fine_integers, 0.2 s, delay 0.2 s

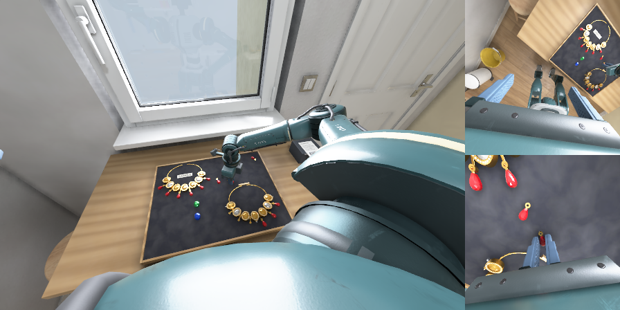R 426 -320 832, 1 0 -100, 53 -85 1, 12. L 389 150 1276, 0 0 -100, 0 -100 0, 110. Base. Head -39 44. Camera 93 -52 1403, 56 -46 -69, -63 -77 0
42623,-31965,83208,30116,8716,134,1246,38867,15031,127626,31414,21,20,11000,0,0,0,-6875,7670

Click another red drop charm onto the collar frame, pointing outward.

42468,-31837,84608,30152,8586,132,46,38868,15030,127626,31416,21,20,11000,17,4,3,-6851,7663
